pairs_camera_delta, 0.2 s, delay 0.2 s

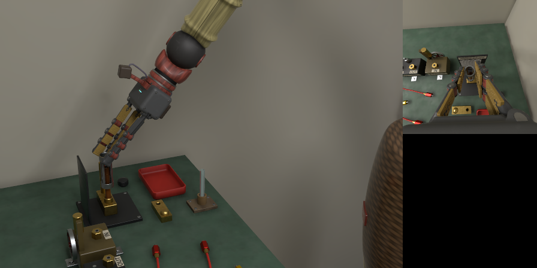R -201 41 1103, -61 79 8, -39 -38 84, 27. Camera 654, 1 -91 -42

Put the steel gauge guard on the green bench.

position x=+3 y=-50 z=-24 rotation rx=+0.0 ry=-0.4 rz=-0.4 grip=-5
